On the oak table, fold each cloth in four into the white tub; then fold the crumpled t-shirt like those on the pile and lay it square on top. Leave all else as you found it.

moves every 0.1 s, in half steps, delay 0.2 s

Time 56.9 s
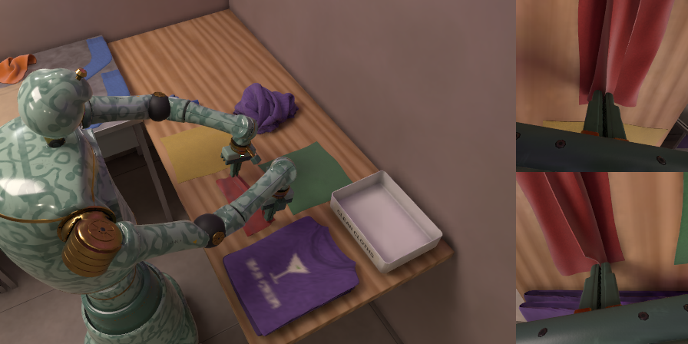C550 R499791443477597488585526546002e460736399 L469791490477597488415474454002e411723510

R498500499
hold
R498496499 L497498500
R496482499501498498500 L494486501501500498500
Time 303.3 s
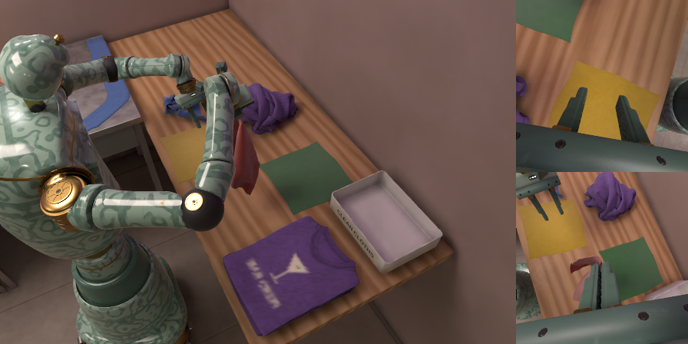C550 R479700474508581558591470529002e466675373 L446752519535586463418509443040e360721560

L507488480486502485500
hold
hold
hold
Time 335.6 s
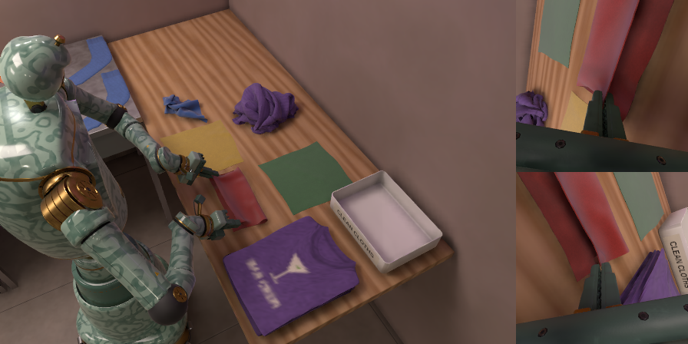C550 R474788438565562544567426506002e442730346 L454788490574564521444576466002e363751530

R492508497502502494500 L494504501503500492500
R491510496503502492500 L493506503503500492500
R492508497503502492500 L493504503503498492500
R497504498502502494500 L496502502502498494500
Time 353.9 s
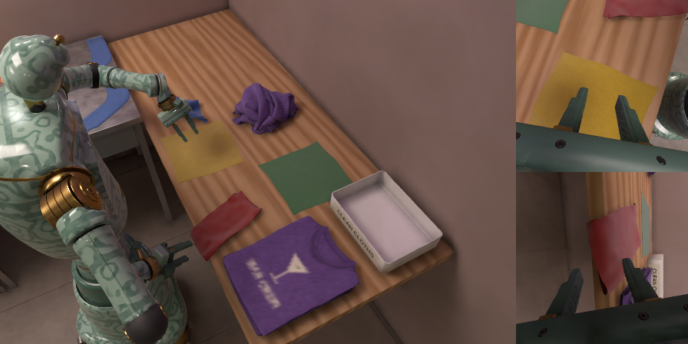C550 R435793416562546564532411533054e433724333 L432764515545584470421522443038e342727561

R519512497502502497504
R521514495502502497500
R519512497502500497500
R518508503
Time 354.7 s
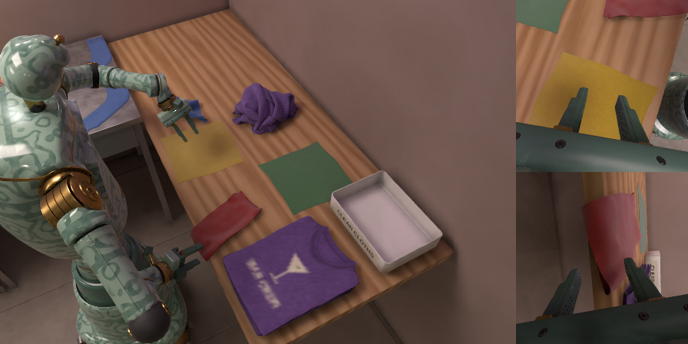C550 R443798416565540565528408529059e434726335 L432764515545584470421522443038e342727561

R517496514500500500483
R506490512
R495482511499500502494
R489484512
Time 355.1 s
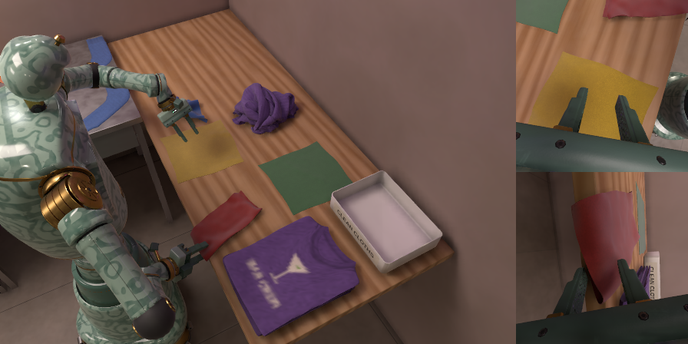C550 R447797419565540565528408529042e436726337 L432764515545584470421522443038e342728561

R487494515500500500494
R485498519
R487498518
R492498511
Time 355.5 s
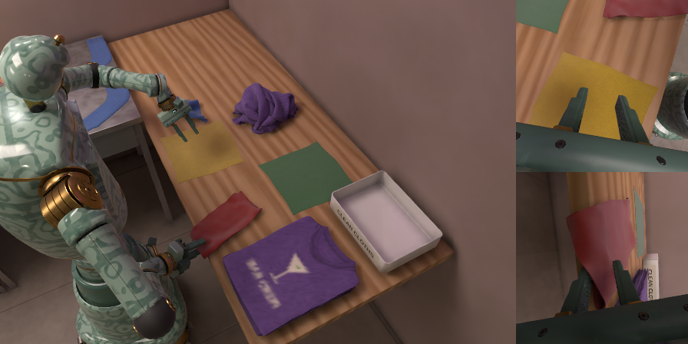C550 R445795422564541565529409529030e436726337 L432764515545584470421522443038e342727561

hold
hold
hold
R495500507500500500490
R492500511500500500479
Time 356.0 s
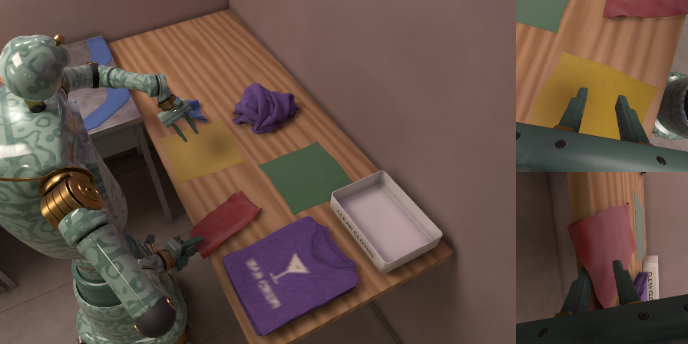C550 R443795424564541565529409529030e436728338 L432764515545584470421522443038e342727561

R491500509
R494500501500500500492
R497502498
R497504498
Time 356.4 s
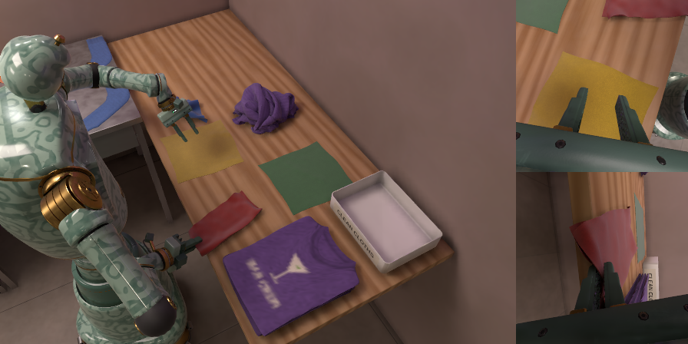C550 R442795426564541565529409529003e436729339 L432764515545584470421522443038e342727561

hold
hold
R502492501494502505500
R507484505489502512500
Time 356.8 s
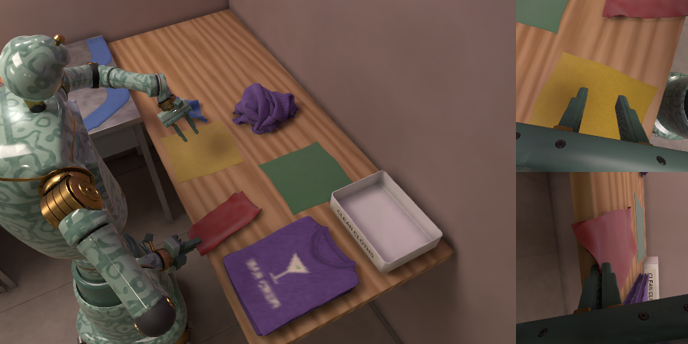C550 R442795426564540565528409529003e435730339 L432764515545584470421522443038e342727561

R509478509488502514500
R509478509488502514500
R509476509486502512500
R509476509485502514500
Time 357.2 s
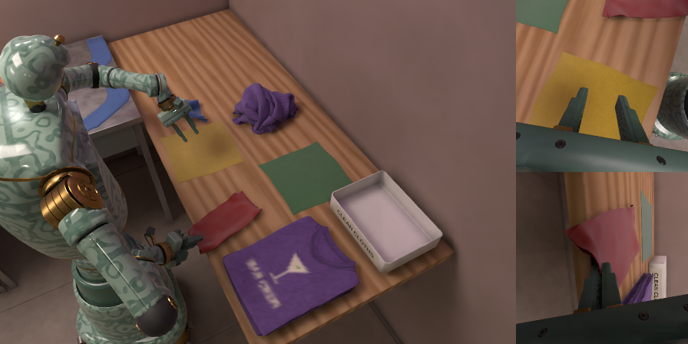C550 R443792427562550561536413535003e437727339 L432764515545584470421522443038e342727561

R511476512483502517500
R514476515482500519500e530474513
R514476515481500521500
R515474513481500521500
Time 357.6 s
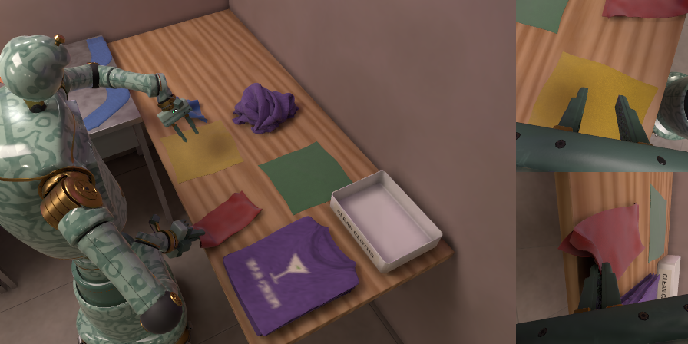C550 R445788429557561555544421542003e440723339 L432764515545584470421522443038e342727561

R514474515481500521500
R514474515480502522500
R516478516477502523500
R517482517476500524500
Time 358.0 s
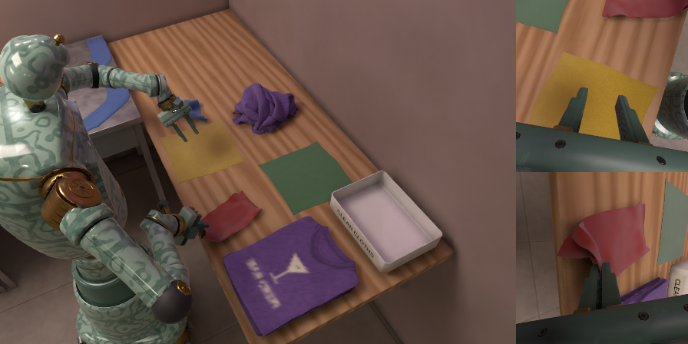C550 R448782432546577544555437554003e447718342 L432764515545584470421522443038e342727561

R517482517477500526500
R516480519477502526500
R516482519477502526500
R516482519476500524500
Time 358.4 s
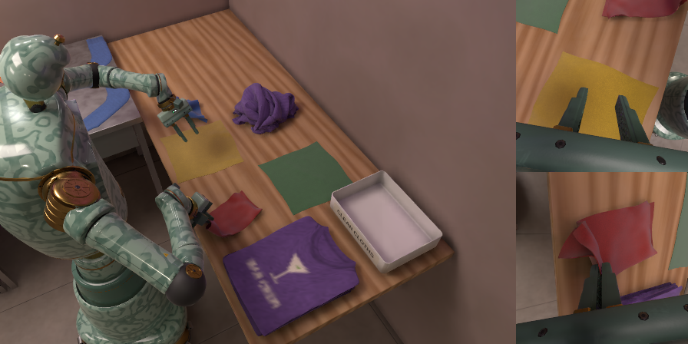C550 R452778436531590530565457563003e454713350 L432764515545584470421522443038e342727561

R518486520476500524500
R519492521477500526500
R519494521477500526500
R519494521477500526500
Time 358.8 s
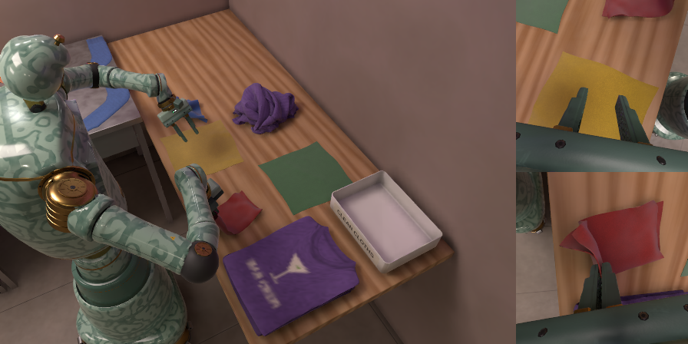C550 R456775440515598514570480568003e461708361 L432764515545584470421522443038e342727561

R519494521476500524500
R518494520478502521500
R511494512488502514500
hold
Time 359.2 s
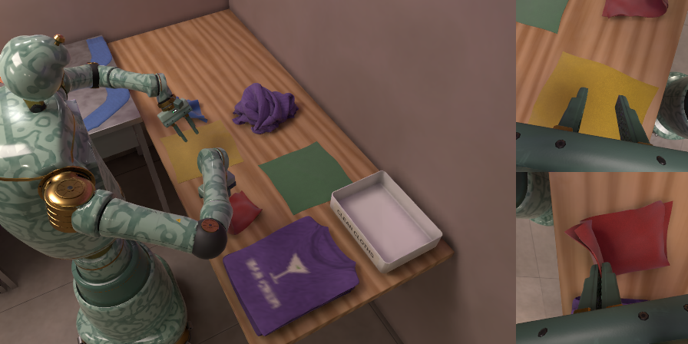C550 R460774444499600499572502570003e465704374 L432764515545584470421522443038e342727561

hold
hold
hold
hold
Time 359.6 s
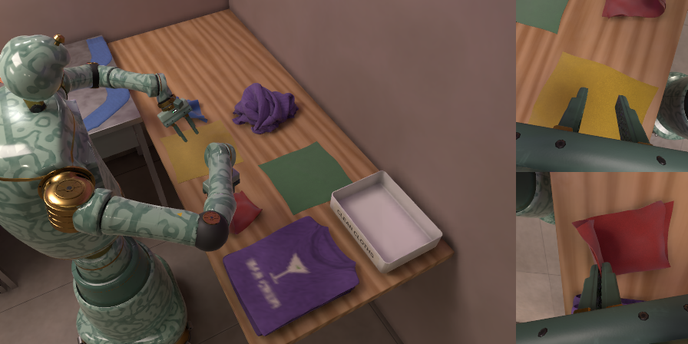C550 R462773445493600493572510569003e466703378 L432764514545584470421522443038e342727561

hold
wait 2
R507502507494500505500
R514506512490500510500
R517506517489500512500
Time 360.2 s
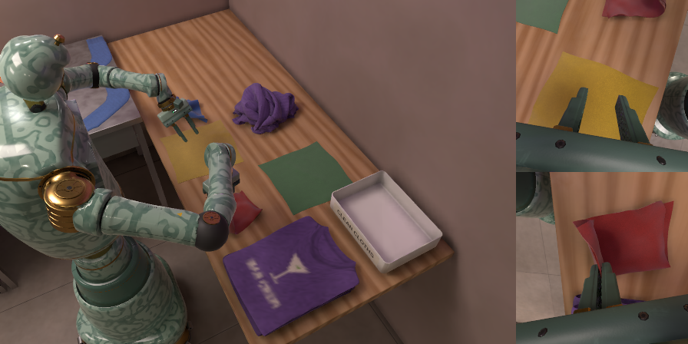C550 R462773445493600493572510569003e466703378 L432764515545584470421522443038e342727561

R517506517490500510500
R517506517489500509500
R516506516489500509500
R516506516490500510500
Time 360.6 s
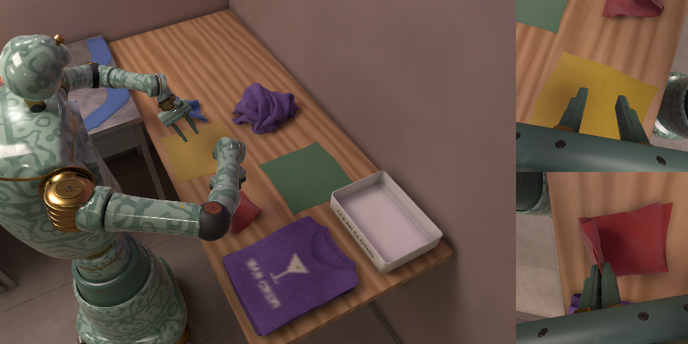C550 R465775449485598486571520568003e466704386 L432764515545584470421522443038e342727561

R516506516490500510500
R516510516490500510500
R515514518493500507500
R515516518494500505500
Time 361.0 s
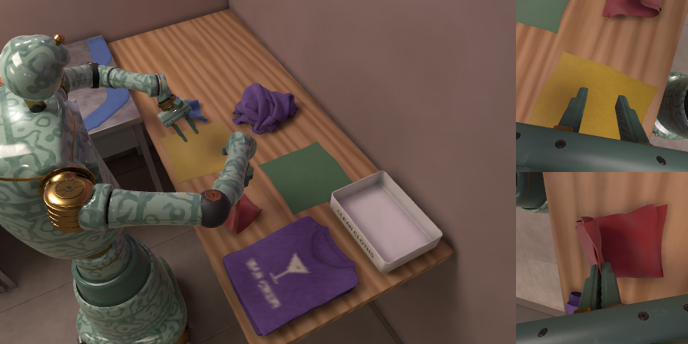C550 R468776452478595479569530566003e466705396 L432764515545584470421522443038e342727561

R517514517494500505500
R516516516494500505500
R516516516494500505500
R514516515495500504500
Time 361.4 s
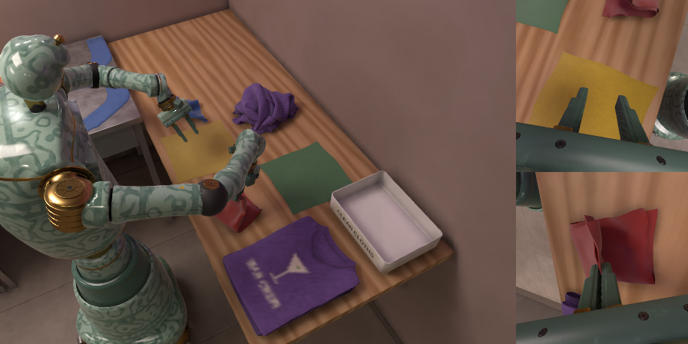C550 R472780456472592473566539564003e463707406 L432764515545584470421522443038e342727561

R514518512
R512518511499500502500
R510518510
R507510507
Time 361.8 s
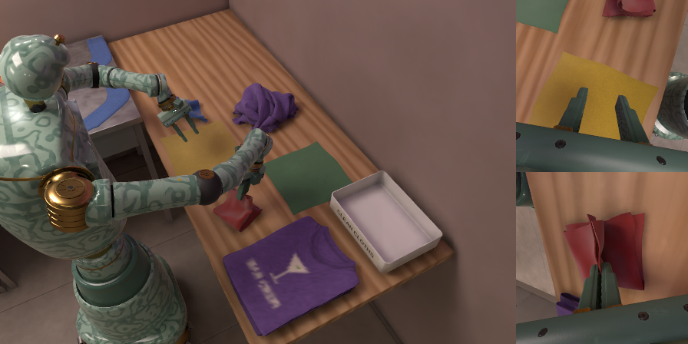C550 R476784459469590470565543562003e459710416 L432764515545584470421522443038e342727561

hold
hold
hold
hold
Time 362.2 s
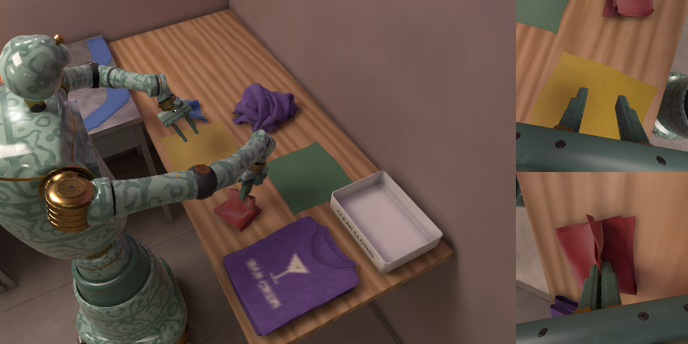C550 R477786461468590470565544562003e456712421 L432764515545584470421522443038e342727561

R500504503
R503510507501502498500
R504512512501504498500
R505512513501506498500
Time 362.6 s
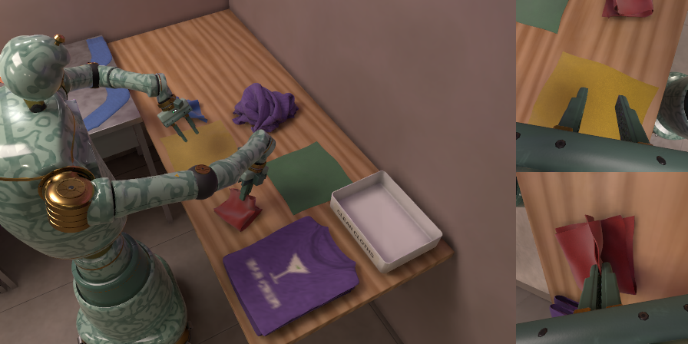C550 R477786461469590470565543562003e455712422 L432764515545584470421522443038e342727561

hold
hold
hold
hold
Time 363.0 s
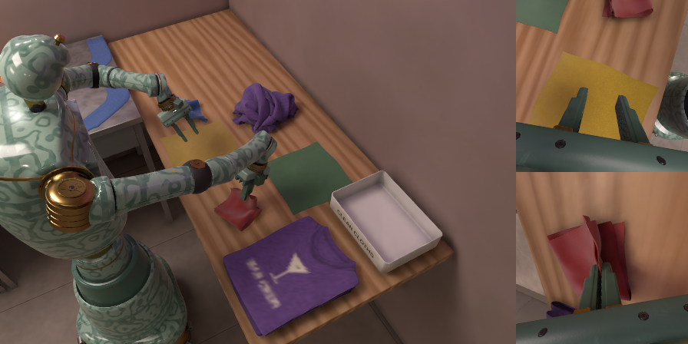C550 R478789463468591472567543561003e452713427 L432764515545584470421522443038e342727561

hold
R505498503503500495527
R510496507509500491540
R514494512512500486500
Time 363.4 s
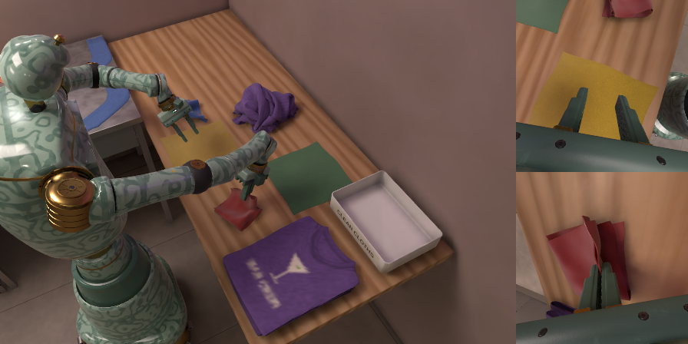C550 R478789463469591472567542561003e452713427 L432764515545584470421522443038e342727561

R514494515513500485516
R516496516516500484500
R517496514515500486500
R513488509511500488500
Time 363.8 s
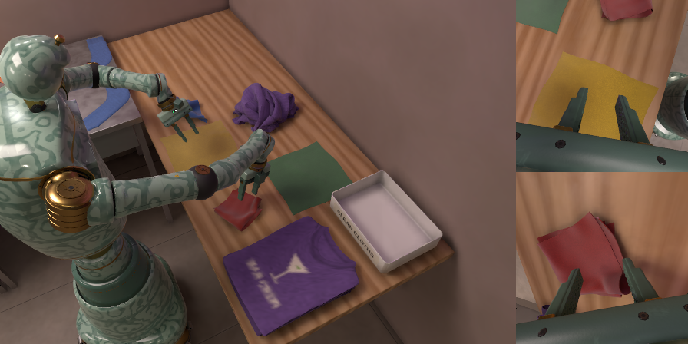C550 R481788465477595478571532563055e457711420 L432764515545584470421522443038e342727561

R507480505509500491500e517480475
R500478503506500495500e516478477
R500478500505500493504
R500478500505500493500
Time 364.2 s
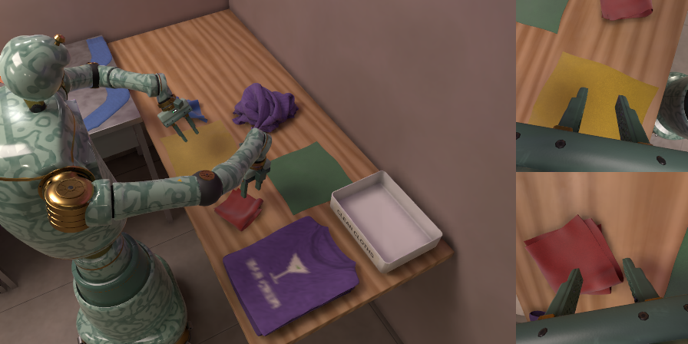C550 R484786468485598487573520566055e460709414 L432764515545584470421522443038e342727561

R500476500506500495500
R500476500506500495500
R499478502506500495500
R500486500
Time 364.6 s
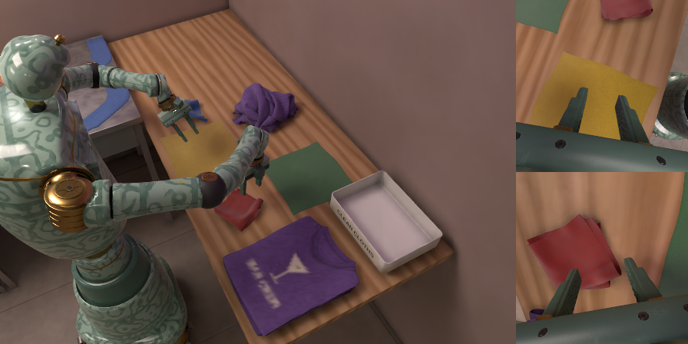C550 R484782468489599490573515566059e463705409 L432764515545584470421522443038e342727561

R500494500
hold
hold
R490510490502496497497
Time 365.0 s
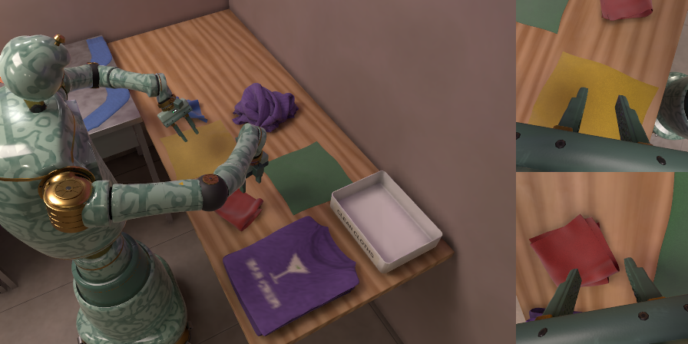C550 R484778468492599493574510567059e464704406 L432764515545584470421522443038e342727561

R481520479506490495494
R476526476506488495500
R477526477506490495497
R476526478506490495500
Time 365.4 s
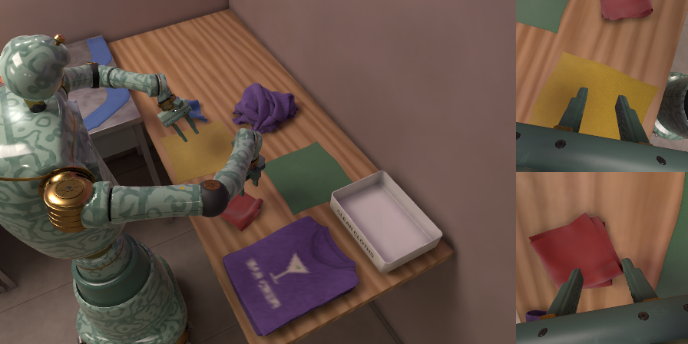C550 R482781466495600495572507569053e465705402 L432764515545584470421522443038e342727561

R479524478506490495500
R484522484
R495522494501498498500
R500522500
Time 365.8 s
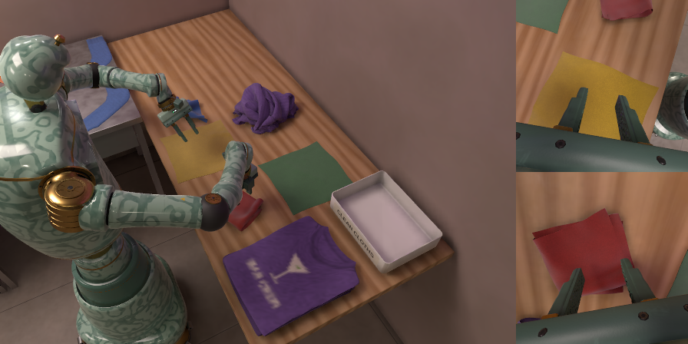C550 R477786462499600499566501575050e465708394 L432764515545584470421522443038e342727561

R500522500
R500520500
R498520499
R498520499
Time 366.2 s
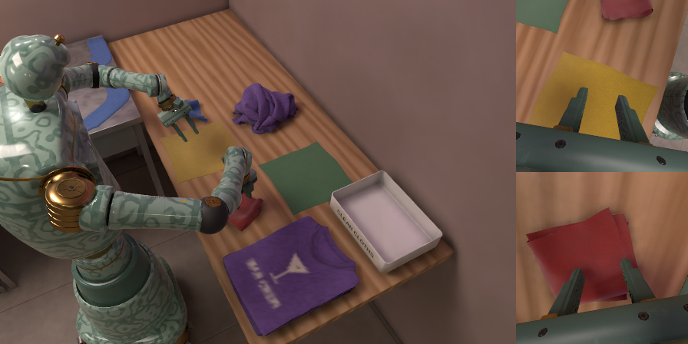C550 R476791461499600500566501575050e464710394 L432764515545584470421522443038e342727561

R500520500
R500512500
hold
hold
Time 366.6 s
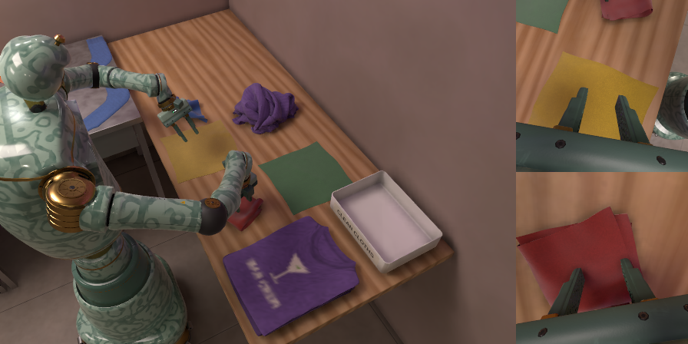C550 R476796461499600500566501575050e463713395 L432764515545584470421522443038e342727561

hold
R500500500
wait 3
R488500486
R477500474500504500500
R471502468
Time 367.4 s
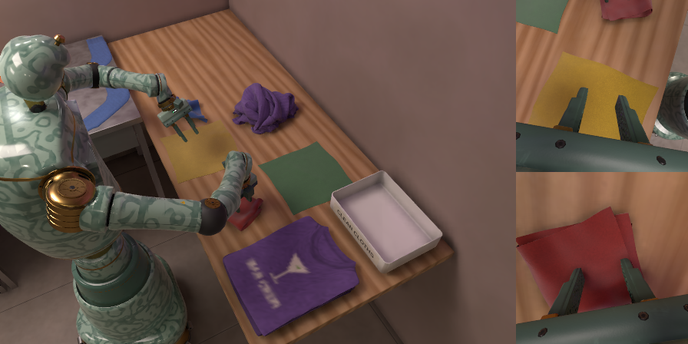C550 R476796461500600500566500575050e463713395 L432764515545584470421522443038e342727561

R471502468500504500500
R471500468499504502500
R472500470499506502500
R472502470
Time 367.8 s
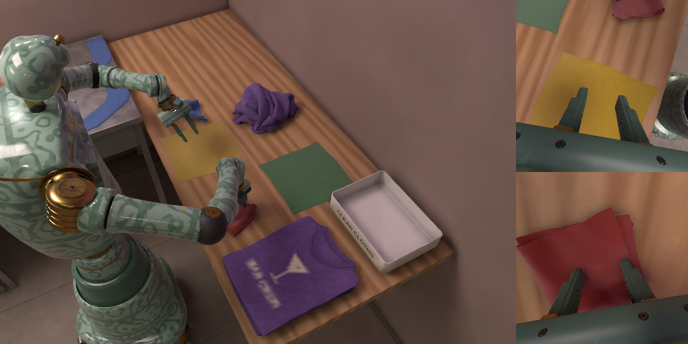C550 R470796454500600500568500573050e464713388 L432764515545584470421522443038e342727561

R471502468500504500500
R471500468500504500500
R471502468499506502500
R471502468e499492477
